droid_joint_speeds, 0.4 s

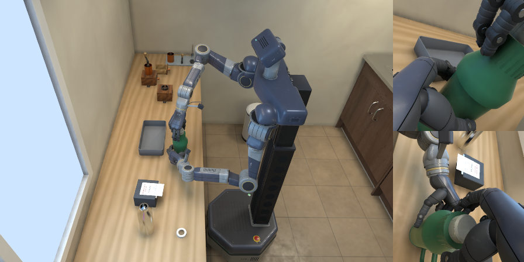R joints 27 98 -102 97 94 -49 4, 454 -3 220, -5 -13 -99, 42 90 -14, 70, tips 15 4 124, 24 89 126, 7 89 126, -10 40 65, -21 39 59. L joints 54 15 -64 78 88 -61 -9, 455 6 108, -28 -90 -34, -95 30 0, 71, tips 15 -6 125, 23 -92 125, 5 -92 125, -10 -42 56, -22 -42 51. Torso joints 682. Base. Camera 416 1204 1346, -3 -74 -67, -100 1 3

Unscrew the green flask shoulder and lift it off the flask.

[-0.16, -0.01, 0.03, 0.34, -1.14, -0.57, 2.48, 0.27, 0.000, 0.000, 0.000, 0.000, 0.000, 0.000, 0.000, 0.000, 0.000, 0.000, 0.000, 0.000, 0.001, -0.001, 0.004, 0.00, 0.00, 0.00, 0.01, 0.00, 0.00, 0.01, 0.41, 0.000, 0.000, 0.000, 0.000, 0.000, 0.000, 0.000, 0.000, 0.000, 0.000, 0.000, 0.000, 0.000, 0.000, 0.000, -0.004, 0.000, 0.000, 0.000]
